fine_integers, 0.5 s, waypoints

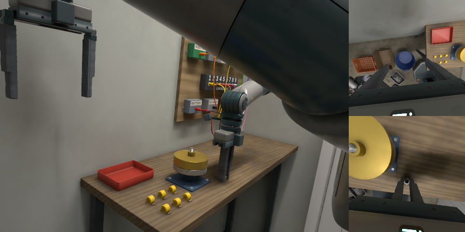R 442 -177 17, 0 0 -100, -3 -100 0, 18. L 588 329 293, 0 0 -100, 0 -100 0, 128. Base. Camera 124 545 349, 60 -78 -18, -78 -62 9
44207,-17718,1725,-31408,425,13,1801,58791,32916,29258,-31415,-11,38,12800,0,0,0

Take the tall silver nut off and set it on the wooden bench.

44286,-17654,1487,-31409,415,-5,3102,58788,32937,29247,-31413,-7,27,12800,20,10,3
